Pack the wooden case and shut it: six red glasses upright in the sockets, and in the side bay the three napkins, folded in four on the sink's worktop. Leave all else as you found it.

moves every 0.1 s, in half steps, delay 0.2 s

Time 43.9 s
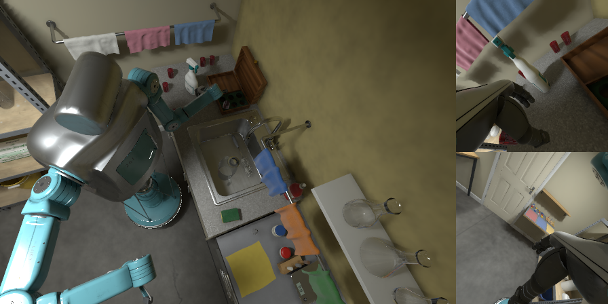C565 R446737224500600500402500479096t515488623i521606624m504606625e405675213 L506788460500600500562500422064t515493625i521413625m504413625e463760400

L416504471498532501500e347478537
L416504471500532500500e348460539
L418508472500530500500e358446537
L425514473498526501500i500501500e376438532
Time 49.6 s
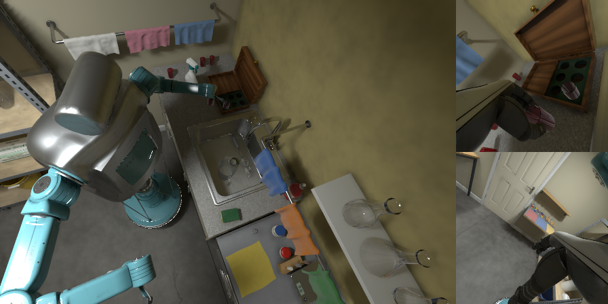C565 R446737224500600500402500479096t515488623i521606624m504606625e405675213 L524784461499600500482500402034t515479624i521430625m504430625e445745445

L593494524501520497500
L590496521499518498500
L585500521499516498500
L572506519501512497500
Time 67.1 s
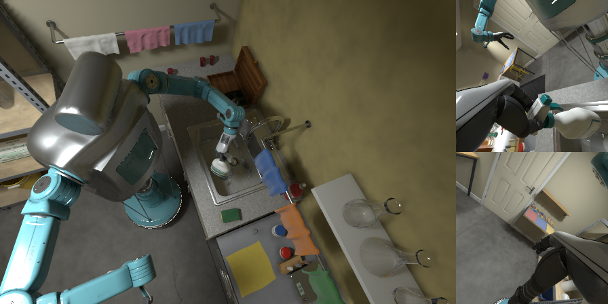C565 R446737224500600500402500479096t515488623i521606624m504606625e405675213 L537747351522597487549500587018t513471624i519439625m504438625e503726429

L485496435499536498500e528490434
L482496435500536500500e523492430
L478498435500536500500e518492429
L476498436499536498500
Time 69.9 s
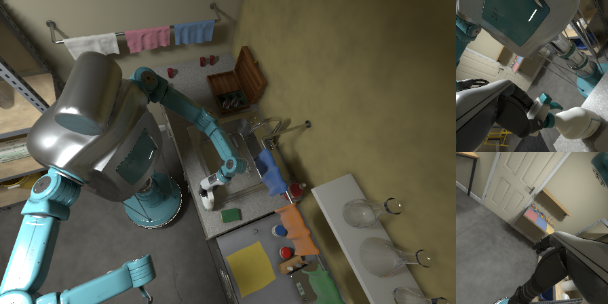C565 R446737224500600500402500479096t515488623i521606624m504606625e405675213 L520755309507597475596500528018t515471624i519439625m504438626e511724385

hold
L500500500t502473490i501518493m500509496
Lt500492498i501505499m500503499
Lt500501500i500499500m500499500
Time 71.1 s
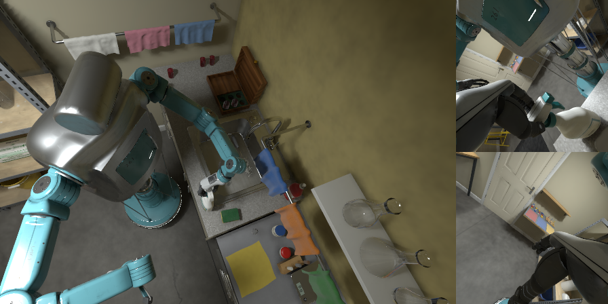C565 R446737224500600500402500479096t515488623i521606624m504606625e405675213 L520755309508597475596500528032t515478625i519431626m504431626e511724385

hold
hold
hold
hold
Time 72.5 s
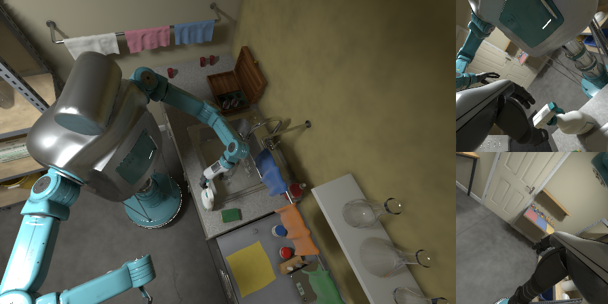C565 R446737224500600500402500479096t515488623i521606624m504606625e405675213 L524741319511597478588500547057t515489624i521417626m504417625e514721393

L522492565502462503500t500501500i500498500m500499500
L522494565504462503500i500499500m500499500
L519496567504462503500
L511500569502462503500
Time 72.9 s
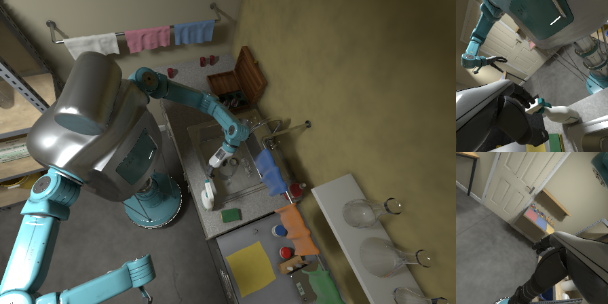C565 R446737224500600500402500479096t515488623i521606624m504606625e405675213 L529740333515597484572500570059t515490624i521416626m504417625e512723409

L503504571502462503500
L500508573500462504500
L498508574500462504500
L498508574500462504500
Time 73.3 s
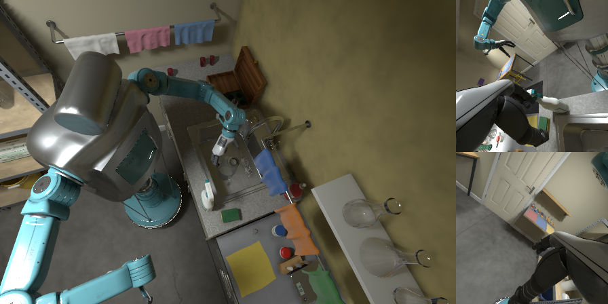C565 R446737224500600500402500479096t515488623i521606624m504606625e405675213 L531740348517598490549501587059t515490624i521416626m504416625e507724425

L497508573500462504500
L495510574500462504500e446464587
L496510575502462503500
L497508577502462503500
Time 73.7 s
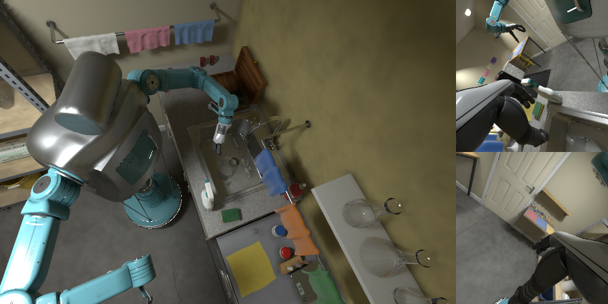C565 R446737224500600500402500479096t515488623i521606624m504606625e405675213 L530742364516599494523502597059t515490624i521416626m504416625e498721443

L498508574499462503500
L498508563499466503500
L497506552502472503500e451486532
L496506550502474503500e447544511
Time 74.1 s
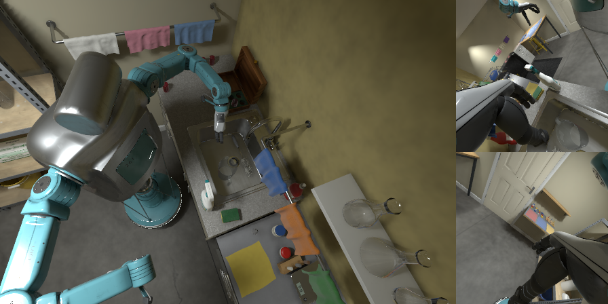C565 R446737224500600500402500479096t515488623i521606624m504606625e405675213 L530743380515599498495502600059t515490624i521416626m504416625e485708460

L498508563500468504500
L498510574500462504500
L497510577502460503500
L494510576502462503500
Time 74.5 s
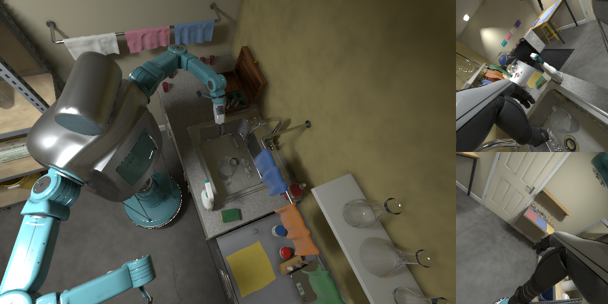C565 R446737224500600500402500479096t515488623i521606624m504606625e405675213 L529745392513599501473502596059t515490624i521416626m504416625e473712464

L491512574502462503500
L485516572502460503500
L476520568500460504500
L471522564497462504500
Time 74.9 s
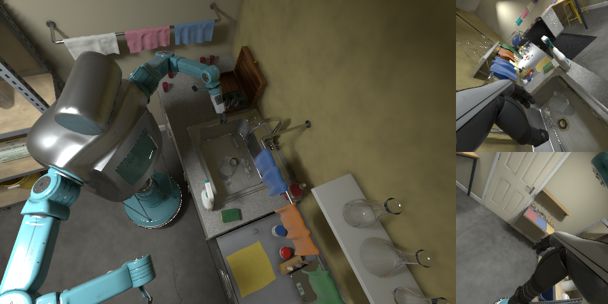C565 R446737224500600500402500479096t515488623i521606624m504606625e405675213 L528747408510599504447501585059t515490624i521416626m504416625e458722464

L469524563497462502500
L469524563497462502500
L468524561497462504500
L468522561499462503500
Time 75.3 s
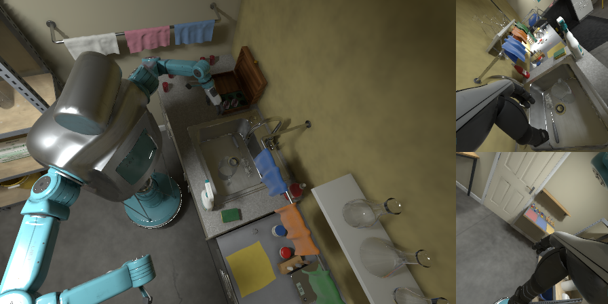C565 R446737224500600500402500479096t515488623i521606624m504606625e405675213 L521751422506600504425502566059t515490624i521416626m504416625e442729460

L469522563499462503500
L469522563497462502500
L469524563497462502500
L469524563497462502500
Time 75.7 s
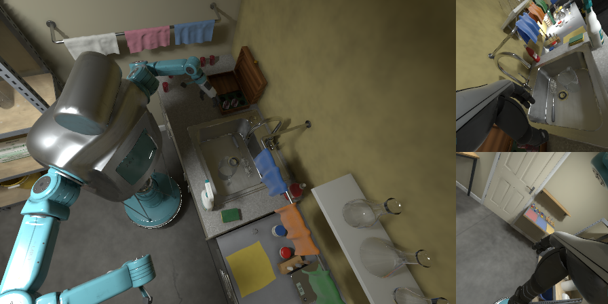C565 R446737224500600500402500479096t515488623i521606624m504606625e405675213 L515756435503600503410502543059t515490624i521416626m504416625e427733454

L469522563497462504500
L469522563497460504500
L467524560497460502500
L462524555498462501500t500501500
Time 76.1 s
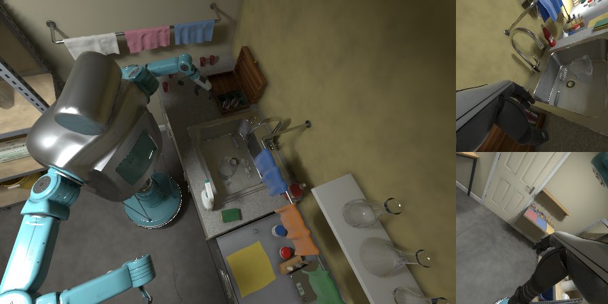C565 R446737224500600500402500479096t515488623i521606624m504606625e405675213 L508761448501600501401501516059t515490624i521416626m504416625e417735447

L455526550500462500500
L448528543501462502500i500499500m500499500
L443528538501462502500
L444528536500462500500
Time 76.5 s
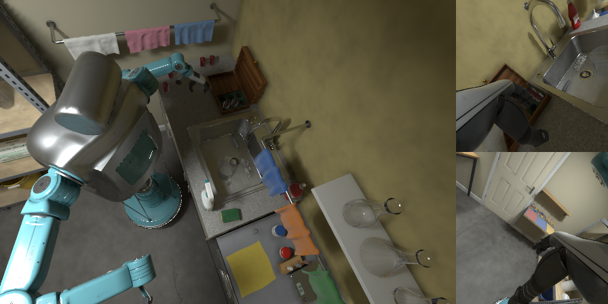C565 R446737224500600500402500479096t515488623i521606624m504606625e405675213 L499766460500600500401500487060t515491624i521416626m504416625e410736440

L444528536500462500500
L442528536500460500500t500501500
L442530535501460502500e469494460
L442530536501462502500e462476477
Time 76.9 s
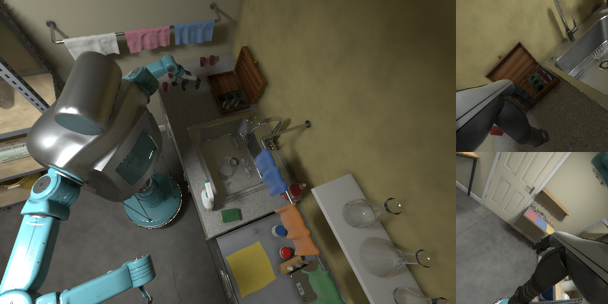C565 R446737224500600500402500479096t515488623i521606624m504606625e405675213 L487772468500600499408500460061t515491624i521415626m504415625e402738429

L442528536501462502500e461468487
L442528536500462500500i500499500m500499500e465470487
L442528536500462500500e469472490
L442528535500462500500t501501500e475474491
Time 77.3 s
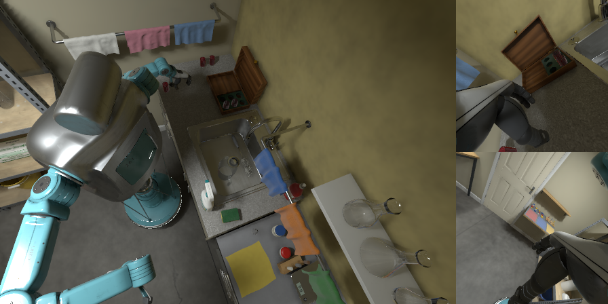C565 R446737224500600500402500479096t515488623i521606624m504606625e405675213 L475778475500600500423500436061t515491624i521415626m504415625e395734423

L442528535500460500500e478478494
L447526532500464500500e485482497
L469516519503480501500e493490499
L490506508503494501500
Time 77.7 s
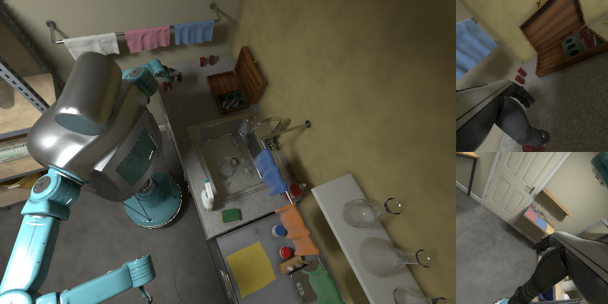C565 R446737224500600500402500479096t515488623i521606624m504606625e405675213 L462784483500600499445499417063t515492624i521414626m504414625e390729421

hold
hold
L472514520498486501500e492482511
L444532540498476501500e485464522
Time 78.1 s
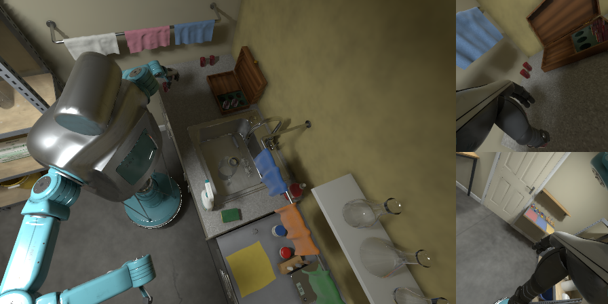C565 R446737224500600500402500479096t515488623i521606624m504606625e405675213 L460786484500600500449500414063t515492624i521414626m504414625e389728421

L436546549500480500500e485452536
L445554544t500498500e494460538
L465558531t500499500i500501500m500501500e506490524
L483558514i500500499m500500501e514518508
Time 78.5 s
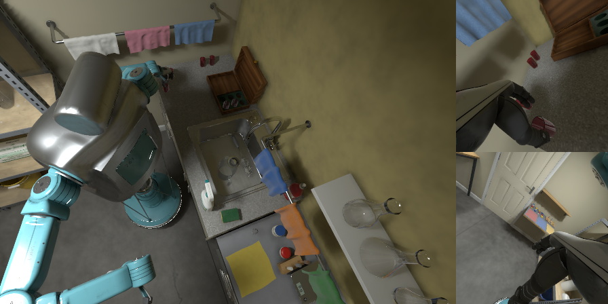C565 R445737224500600500402500479096t515488623i521606624m504606625e405675213 L450793492500600500460499408063t515492624i521414626m504414625e387721426

L495548503i500501500m500501500e515526498
L500534500e511522496
L500518500e508512498
Le502504499
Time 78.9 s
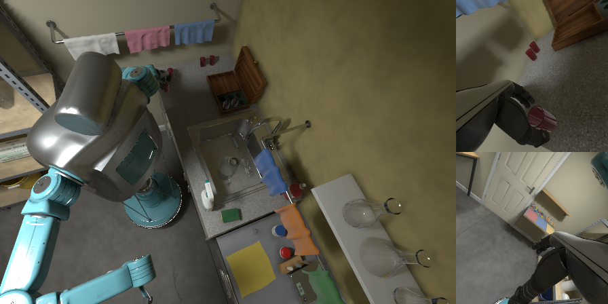C565 R446737224500600500402500479096t515488623i521606624m504606625e405675213 L446804495500600500460500408062t516491624i521415625m504415626e389722429

L500500500
hold
Lt500497500i500502500m500503500
Lt500494500i500505500m500505500
hold
Lt500495500i500505500m500505500
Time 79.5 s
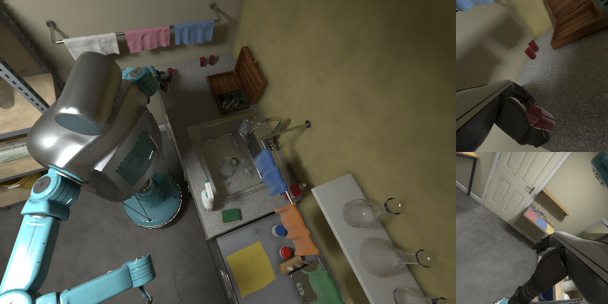C565 R446737224500600500402500479096t515488623i521606624m504606625e405675213 L446806495500600500460500408060t516491624i521416625m504416625e389724429

Lt499496500i500505500m500505500
Lt499496500i500505500m500505500
Lt500496500i500505500m500505500
Lt500496500i500505500m500505500
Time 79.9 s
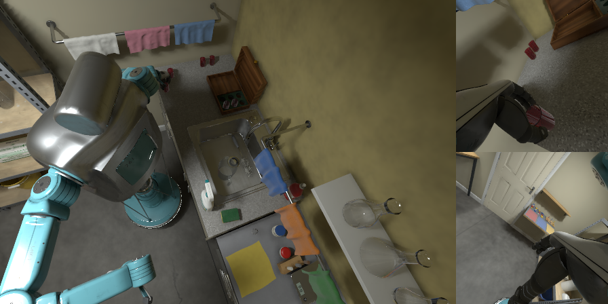C565 R446737224500600500402500479096t515488623i521606624m504606625e405675213 L446806495500600500460500408048t516485624i521422626m504422625e389724429

Lt500496500i500505500m500505500
Lt500496500i500505500m500505500
Lt500501500i500501500m500505500
Lt500497499i500503499m500501499
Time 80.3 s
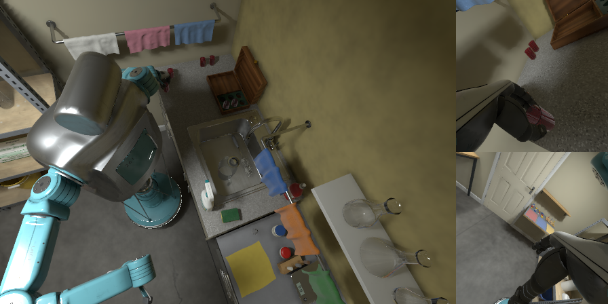C565 R446737224500600500402500479096t515488623i521606624m504606625e405675213 L446806495500600500460500408038t515481624i521428626m504429625e389724429

Lt501490498i500506498m500501499
Lt501483497i500509498m500502499
Lt501483497i500509498m500504499
Li499510498m500505499
Li499511498m500506498
